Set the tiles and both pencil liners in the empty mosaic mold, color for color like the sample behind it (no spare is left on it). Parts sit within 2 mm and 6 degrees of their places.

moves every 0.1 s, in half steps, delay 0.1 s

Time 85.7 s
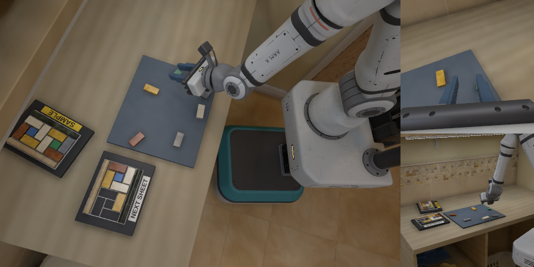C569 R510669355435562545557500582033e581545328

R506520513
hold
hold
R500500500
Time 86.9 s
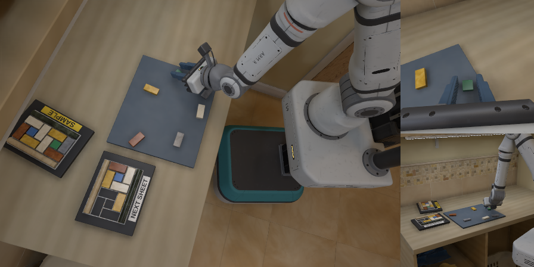C569 R511678360438562547560500580033e573551331

R500504500
hold
hold
hold
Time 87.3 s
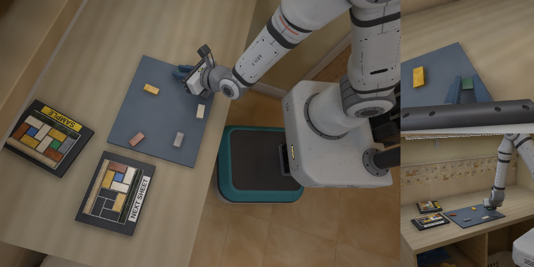C569 R511679360438562547560500580020e571552331

hold
R499492498500500500496
R499480496
R494466481500498500500
R486456460500494500500
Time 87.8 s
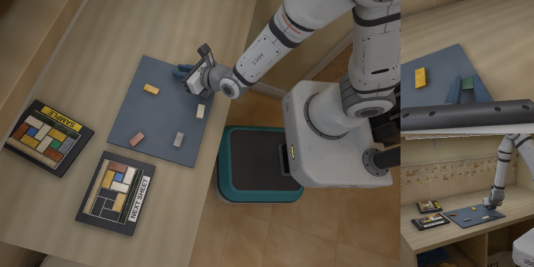C569 R510677360438562547560500580020e573551331

R472454435500492500500
R462458409500490500500
R456464394500490500500
R454472389500488500500
